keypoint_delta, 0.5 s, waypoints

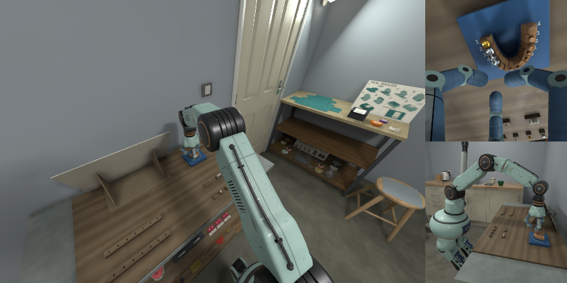R -118 576 609, 1 100 -1, 99 -1 -12, 24, tips 0 -20 133, 17 10 132, -18 10 133. Base. Camera 650, 0 61 79, 100 0 0

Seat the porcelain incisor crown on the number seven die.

R590500390513499457487501543t500500500i500500500m500501500 B500500500
